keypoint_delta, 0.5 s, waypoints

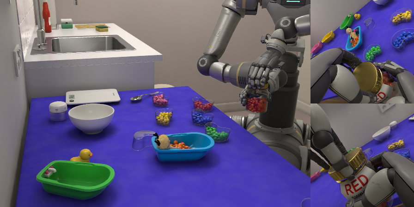R 343 363 1093, -12 23 -97, -99 -4 11, 64, tips 12 2 104, 17 83 106, 3 75 106, -11 76 103, -23 76 91. L 346 315 1100, 1 100 0, 80 -1 59, 53, tips 12 -8 105, 18 -74 105, 3 -73 105, -10 -68 102, -23 -69 92. Camera 473, 0 33 94, 100 -1 0

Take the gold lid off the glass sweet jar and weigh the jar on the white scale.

R501499501485500501513501498t500534495i500491502m500488499r501496500l500498501 L499500501469501506530500491t503467492i499520498m500512498r500501500l500500500
